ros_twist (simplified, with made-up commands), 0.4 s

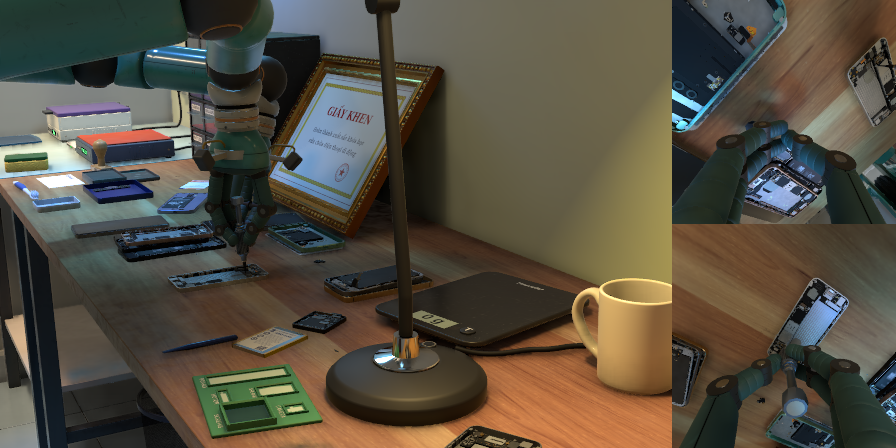R 501 -86 65, 1 0 -100, -55 84 -1, 4, tips 0 -10 145, 12 10 146, -12 12 145. L 549 66 34, -28 -12 -95, -70 -65 29, 0, tips 0 6 145, 12 -4 146, -12 -3 146. Base. Camera 71 -1256 391, 43 87 -25, 90 -45 -2

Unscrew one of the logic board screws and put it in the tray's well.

right_twist: {linear: {x: 0.000, y: 0.001, z: 0.007}, angular: {x: 0.00, y: 0.00, z: 0.00}}
right_gripper: {position: 0.000}
right_thumb: {thumb_x: 0.000, thumb_y: -0.005, thumb_z: 0.005}
right_index: {index_x: 0.000, index_y: 0.006, index_z: 0.003}
right_middle: {middle_x: 0.000, middle_y: 0.005, middle_z: 0.002}
left_twist: {linear: {x: 0.000, y: 0.000, z: 0.000}, angular: {x: 0.00, y: 0.00, z: 0.00}}
left_gripper: {position: 0.000}
left_thumb: {thumb_x: 0.000, thumb_y: 0.000, thumb_z: 0.000}
left_index: {index_x: 0.000, index_y: 0.000, index_z: 0.000}
left_middle: {middle_x: 0.000, middle_y: 0.000, middle_z: 0.000}
cmd_vel: {linear: {x: 0.000, y: 0.000}, angular: {z: 0.000}}
